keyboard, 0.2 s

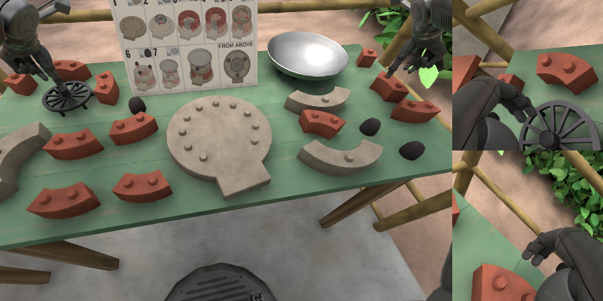R 547 365 561, 0 100 0, 93 0 36, 64, tips 15 7 124, 24 86 126, 6 86 125, -10 40 66, -22 39 60. L -457 364 476, 0 100 0, 83 0 -56, 40, tips 15 -19 124, 24 -74 126, 6 -75 126, -10 -40 66, -21 -39 59. Base. Head -11 46. Camera 1248, 3 82 57, 100 -3 0

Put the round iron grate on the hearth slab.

L> d1 f3 x1
